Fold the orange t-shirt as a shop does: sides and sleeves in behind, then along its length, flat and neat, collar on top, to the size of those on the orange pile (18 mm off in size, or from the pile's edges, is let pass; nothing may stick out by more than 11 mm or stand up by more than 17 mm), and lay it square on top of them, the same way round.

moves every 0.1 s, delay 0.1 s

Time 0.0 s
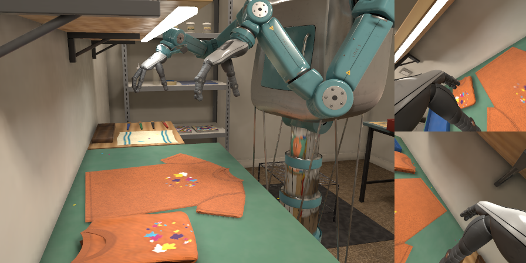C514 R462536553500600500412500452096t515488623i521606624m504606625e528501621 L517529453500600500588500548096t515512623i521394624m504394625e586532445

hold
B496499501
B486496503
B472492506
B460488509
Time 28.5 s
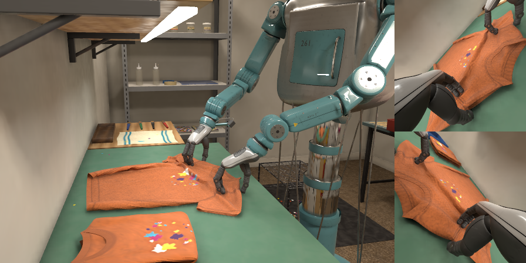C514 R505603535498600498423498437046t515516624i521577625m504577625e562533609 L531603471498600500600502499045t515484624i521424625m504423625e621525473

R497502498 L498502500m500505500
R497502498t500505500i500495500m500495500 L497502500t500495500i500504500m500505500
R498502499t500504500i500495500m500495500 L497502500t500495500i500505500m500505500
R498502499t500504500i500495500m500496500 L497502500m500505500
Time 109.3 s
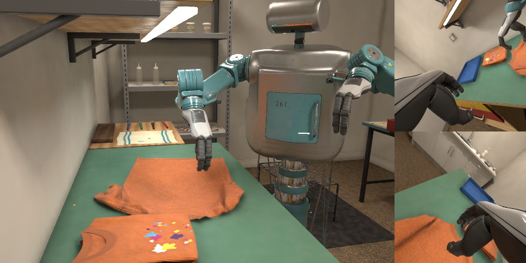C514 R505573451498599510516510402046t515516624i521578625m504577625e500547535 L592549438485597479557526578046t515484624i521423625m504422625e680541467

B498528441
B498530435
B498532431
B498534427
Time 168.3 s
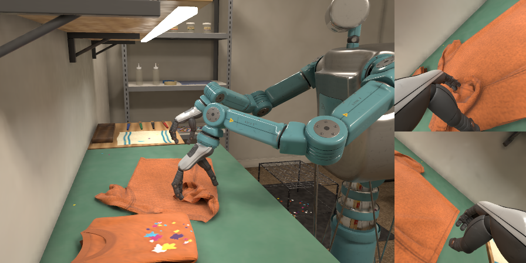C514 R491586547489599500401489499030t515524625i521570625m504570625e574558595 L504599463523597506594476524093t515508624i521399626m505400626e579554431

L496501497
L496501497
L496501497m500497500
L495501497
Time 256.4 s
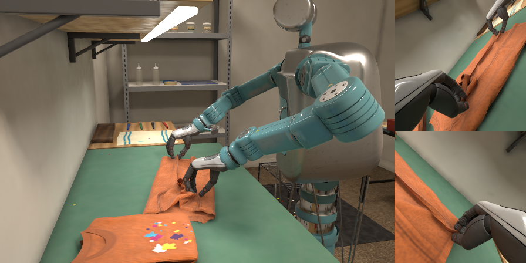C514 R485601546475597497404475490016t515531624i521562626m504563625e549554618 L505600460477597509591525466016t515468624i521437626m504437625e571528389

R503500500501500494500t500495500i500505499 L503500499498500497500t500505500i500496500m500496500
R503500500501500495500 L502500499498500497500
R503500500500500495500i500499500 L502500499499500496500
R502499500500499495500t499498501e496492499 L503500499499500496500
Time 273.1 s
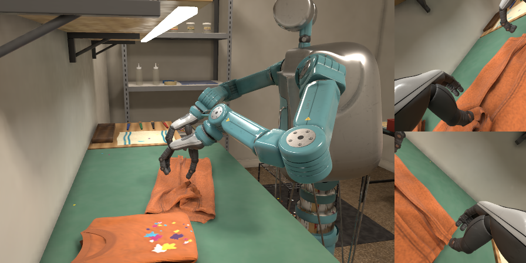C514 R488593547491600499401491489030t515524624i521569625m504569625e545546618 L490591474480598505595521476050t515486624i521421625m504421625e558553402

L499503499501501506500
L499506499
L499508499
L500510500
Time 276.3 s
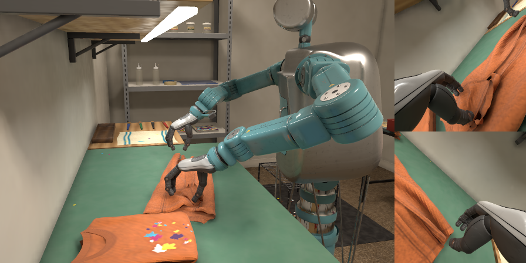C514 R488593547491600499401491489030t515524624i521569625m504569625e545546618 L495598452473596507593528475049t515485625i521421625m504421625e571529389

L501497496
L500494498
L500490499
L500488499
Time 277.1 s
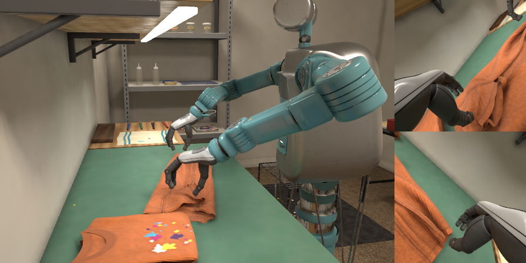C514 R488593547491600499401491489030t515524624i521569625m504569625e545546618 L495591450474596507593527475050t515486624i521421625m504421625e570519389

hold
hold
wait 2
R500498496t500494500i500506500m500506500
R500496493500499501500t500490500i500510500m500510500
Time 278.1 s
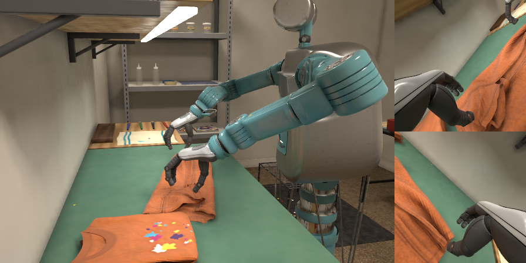C514 R487591543490599499401489487048t515515624i521579625m504579625e543546616 L495590449473596507593527475050t515486624i521421625m504421625e570516389

R499495484499498502500
R499496483500497502500
R499496481500497503500
R499496479499498503500
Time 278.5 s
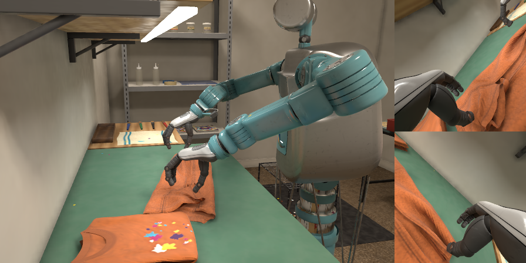C514 R487588537487599498402487484049t515515624i521579625m504579625e541545612 L495590449473596507593527475050t515486624i521421625m504421625e570516389

R499498477499498503500
R499499475499497503500
R499501470499497503500e493501477
R498502465499497503500e492500472
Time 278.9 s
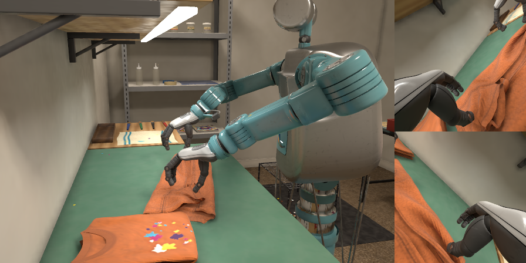C514 R486587527482598496404482480049t515515624i521579625m504579625e538546605 L495590449473596507593527475050t515486624i521421625m504421625e570516389

R498502462499498503500
R498503461499498503500
R498503463499497503500 L500499500
R499504467499497503500
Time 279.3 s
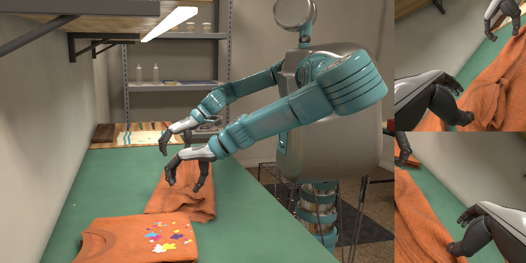C514 R485588511478597494405478477049t515515624i521579625m504579625e536547591 L495590449474596507593527475050t515486624i521421625m504421625e570516389

R499504473499498503500
R499504480499498503500e500500484
R500506489500498502500
R500506496
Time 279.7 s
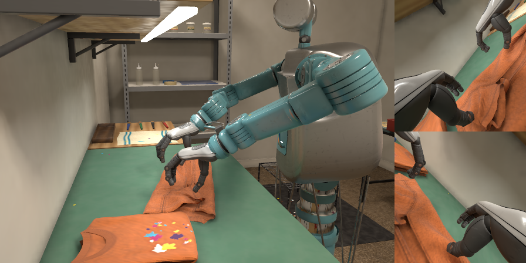C514 R484590499475597493407474474049t515515624i521579625m504579625e535548581 L495589449473596507593527475050t515486624i521421625m504421625e570516389

R500508500
R500510500
R500511500
R501511500
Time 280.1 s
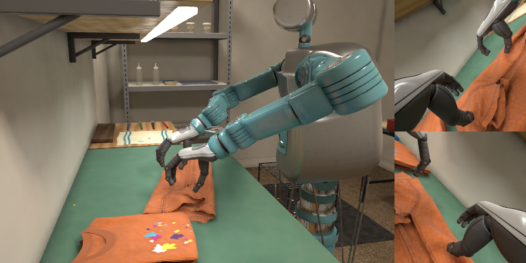C514 R484593498474596493408473473049t515515624i521579625m504579625e536550580 L495589449473596507593527475050t515486624i521421625m504421625e570516389

R500511500
R500510500
R500509500
R500508500
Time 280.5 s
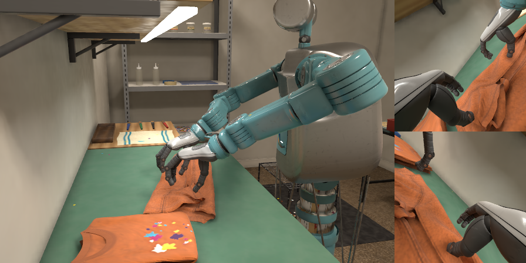C514 R484598498474596493408473473049t515515624i521579625m504579625e537552579 L495589449473596507593527475050t515486624i521421625m504421625e570516389

R499505501
R497502502
R496501503
R495501503
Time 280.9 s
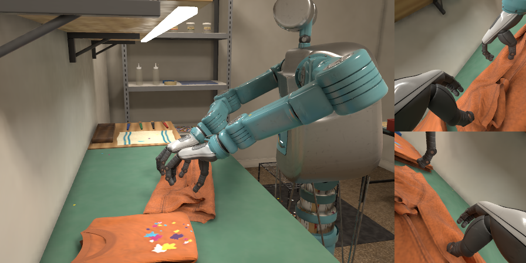C514 R484600498474596493408473473050t515515624i521579625m504579625e538553579 L495589449473596507593527475050t515486624i521421625m504421625e570516389

R494501503
R494501504
R493501504t499500500
R492501505500500501500
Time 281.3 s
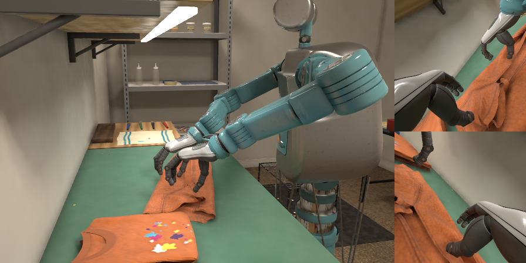C514 R482600499474596493407473473050t516514624i521579625m504579625e537553580 L495589449473596507593527475050t515486624i521421625m504421625e570516389

R493501505
R493501505
R493501504t498501500e498496502
R494501504
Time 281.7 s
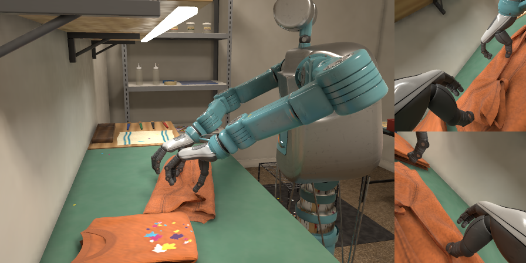C514 R479600501474596492408473473051t516513624i521579625m504579625e537552581 L495589449473596507593527475050t515486624i521421625m504421625e570516389

R495502503
R496502503t498501500
R497501502
hold
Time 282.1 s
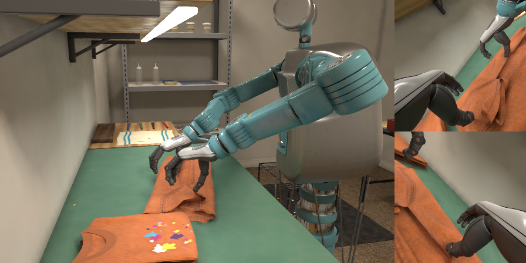C514 R477600502474596492408473473051t516514624i521579625m504579625e537551581 L495589449473596507593528475050t515486624i521421625m504421625e570516389

Rt497502499
hold
hold
hold
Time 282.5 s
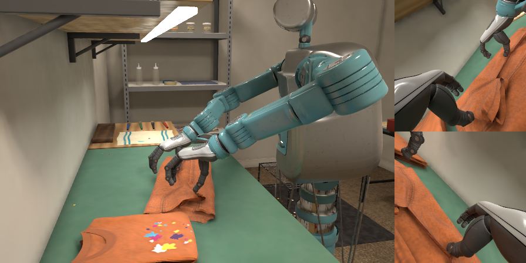C514 R477600502474596493408473473049t515515624i521579625m504579625e537551581 L495589449473596507593527475050t515486624i521421625m504421625e570516389

Rt499500500
Rt499500501
Rt499499501
R500500500
R499497501
R499493501t500499500
R500490501t500499500
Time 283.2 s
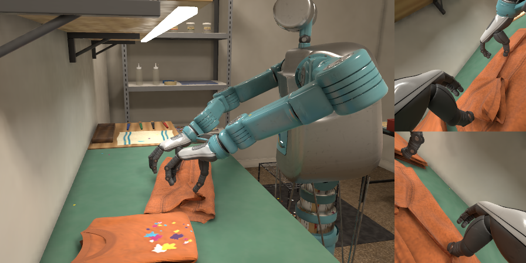C514 R477600502474596493408473473049t514515625i521579625m504579625e537551581 L495589449473596507593527475050t515486624i521421625m504421625e570516389

R500489500t501499500
R500489501
R500490502t501500500
R500493503
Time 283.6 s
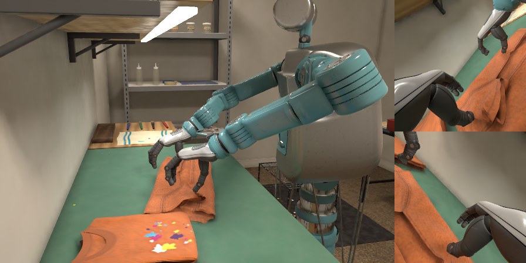C514 R477595502474596493408472473050t514514625i521579625m504579625e536549583 L495589449473596507593527475050t515486624i521421625m504421625e570516389

R500495505500501500500
R500497511500503500500
R500498518500504500500
R501498525500504500500e501498521
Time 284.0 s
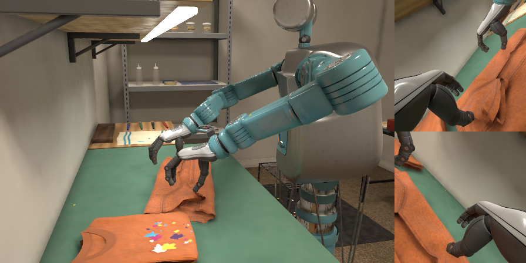C514 R477593505473596493407473475050t515514625i521579625m504579625e536549585 L495589449473596507593527475050t515486624i521421625m504421625e570516389

R501499531500504500500e502497527
R500499536500504500500e504498530
R500499538500504500500e506499532
R501499538500504500500e507499531
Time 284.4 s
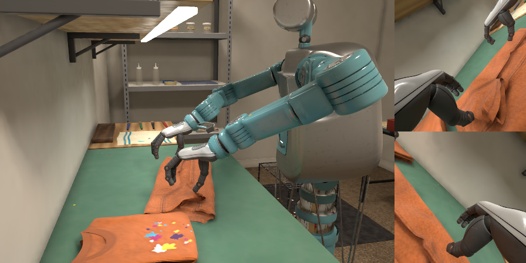C514 R477592518473596494406472480050t515514625i521579625m504579625e537548596 L495589449473596507593527475050t515486624i521421625m504421625e570516389

R501499535500505500500e508499527
R501500529500505499500e507499521
R502501522500504499500e506499516
R502501514
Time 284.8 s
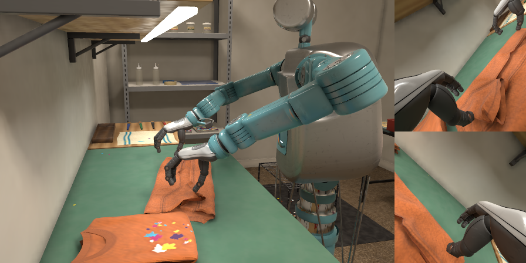C514 R478592533473596496405472487050t515514625i521579625m504579625e540548607 L495589449473596507593528475050t515486624i521421625m504421625e570516389

R501502509500502500500
R501505505
R501508504
R501511503
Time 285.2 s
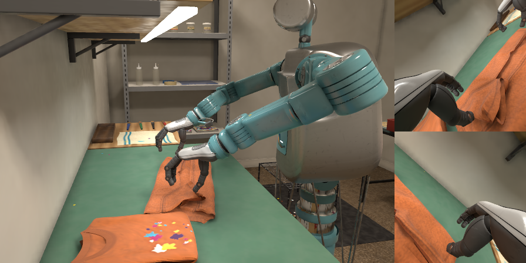C514 R479593537473596496404473490050t515514625i521579625m504579625e542548611 L495589449473596507593527475050t515486624i521421625m504421625e570516389

R501511503
R501511502
R500510501
R500510500
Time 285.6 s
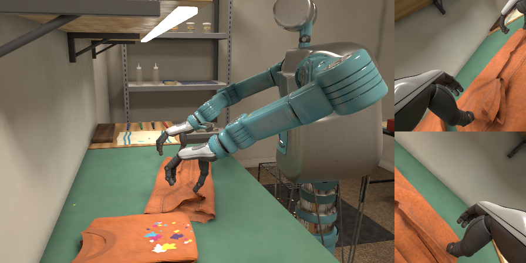C514 R479597539473596497404473490050t515514625i521579625m504579625e543551611 L495589449473596507593527475050t515486624i521421625m504421625e570516389

R500507500
R499504500
R497502501
R495502501
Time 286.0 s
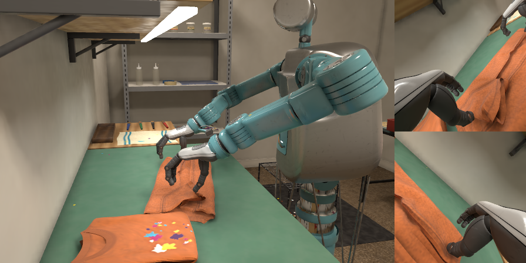C514 R479600539473596497404473490050t515514625i521579625m504579625e544552611 L495589449473596507593527475050t515486624i521421625m504421625e570516389

R494502501
R494502502
R493502502
R493502502t500502500
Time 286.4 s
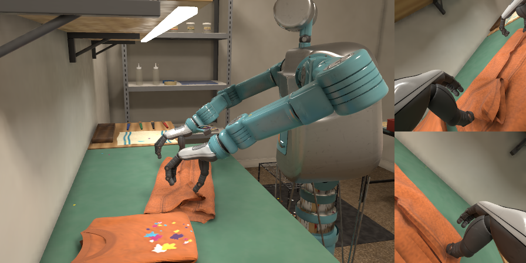C514 R477600539473596496404473490051t515513625i521579625m504579625e543552610 L495589449473596507593528475050t515486624i521421625m504421625e570516389

R493502502
R493502501t500503499
R493502501
R494502501t500504499e498497499
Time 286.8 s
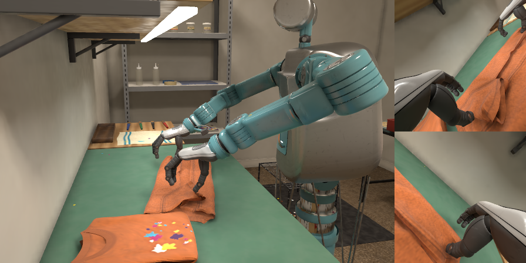C514 R475600539473596496404473490052t516513624i521579625m504579625e543551610 L495589449473596507593527475050t515486624i521421625m504421625e570516389

R496502501t499503500
hold
hold
R499499501t499504500i500496500m500496500 L498499501t500496500i500504500m500504500
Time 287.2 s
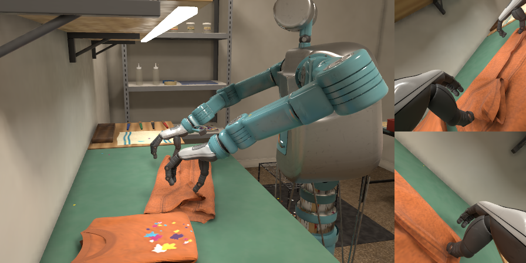C514 R473600540473596496404473490049t515515624i521579625m504579625e542550609 L495589449473596507593528475050t515486624i521421625m504421625e570516389

R499496501t500505500i500495500m500495500 L496497502500502499500t500495500i500505500m500505500
R499494500 L496496502499503499500m500505500
R500492499t500504500i500496500m500496500 L496495503499503499500t500496500i500504500m500504500
R500491499t500502500i500498500m500499500 L495495504499503498500t500501500i500499500m500501500
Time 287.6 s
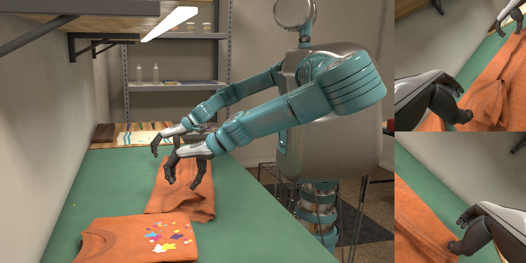C514 R473599540473596497404473490041t515519624i521575625m504575625e542550610 L494588450475596507592526472041t515482624i521425625m504426625e570516389

R500491500t501511498i500493499m500496499 L495495505500503498500t500493499i500504499m500503499
R500491501t500499500i500500501m500500501 L494495506500504498500t500499500i500501500m500501500
R500491500t500508499i500494499m500496499 L494494507499504498500t500495500i500503500m500502500
R500492500t499496501i500502500m500500501 L493494508499504498500t501488498i500508499m500505499
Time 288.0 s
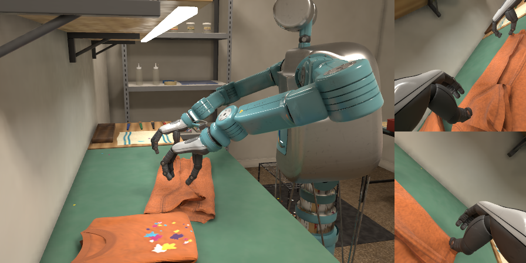C514 R473595540473596497404473490032t516524623i521571625m504572625e542548610 L492586452478597508592523467036t516478624i521428625m504428625e570519389

R500493500500499500500 L493495509499504499500t500499500i500501500m500501500
R501493501501497499500 L493495510499504499500t499503500i500498500m500498500
R502494501501495499500m500501500 L493495511500505498500t499507501i500495501
R506494501501492498500 L492496512500505497500
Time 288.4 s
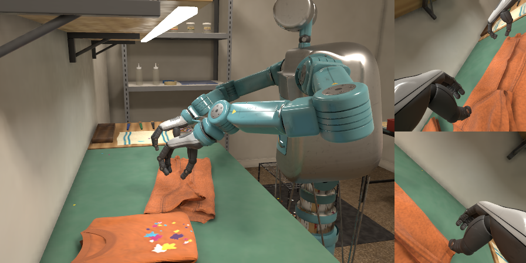C514 R474591540474596497405473487035t515522624i521572625m504572626e541547611 L489583457481598507590521462032t515476624i521429625m504429625e569529390

R511495502501491497500 L492497513499505497500
R515495503501490497500e503488515 L492498515499507498500
R519495503501490497500 L492498517499508499500
R523495504501490496500 L491499520499508499500
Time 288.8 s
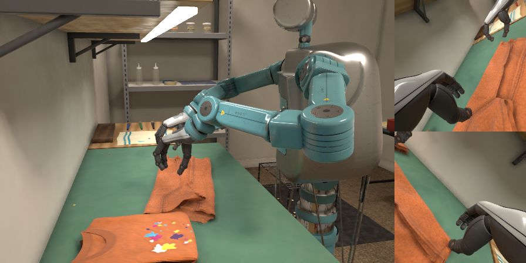C514 R479589541478597495406477473036t515522624i521572625m504572625e542543616 L486582463485599508587517453036t515478624i521427625m504427625e564539393

R525495504501489496500 L491499523499508499500
R526495504502489496500 L492498526498509499500
R526496505502489496500 L492498528498509498500
R525497504501489496500 L492499530499509498500
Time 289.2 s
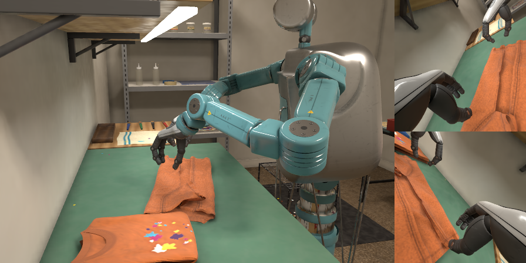C514 R490587542484599494411483458036t515522624i521572625m504572625e546539623 L482582473488599508580514442036t515479624i521427625m504427625e556548400

R523498504501489496500 L492499532499509499500
R520498503501489496500 L492499533499509499500
R516498502501489497500e503488508 L492499534499509499500
R512499501501491498500 L493500534499509499500
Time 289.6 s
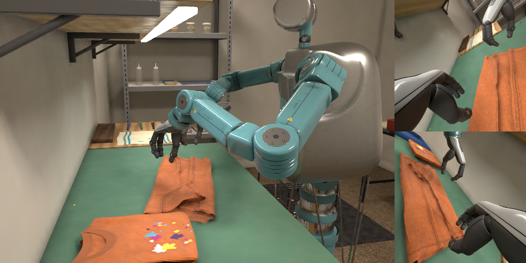C514 R500586544490599493418488444036t515521624i521572625m504572625e549536629 L479581487492599507572511431036t515479624i521427625m504427625e545554411

R509500501501492498500 L494500533499509498500
R508501501501492499500 L494499531499509498500
R508501501501493499500 L495499531499509499500
R508501501501493499500 L496500529499508499500
